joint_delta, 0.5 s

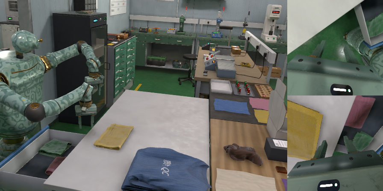R joints 86 20 -73 89 119 -125 -11, 532 -73 891, 0 1 -100, -86 -51 0, 54. L joints 134 54 -121 118 -104 93 -15, 450 258 960, 1 0 -100, -71 -71 -1, 60. Torso joints 249. Base. Camera 1112 -1409 1599, -18 92 -34, 98 21 5

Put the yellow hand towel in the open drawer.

R484425532392421488300500 B500500500
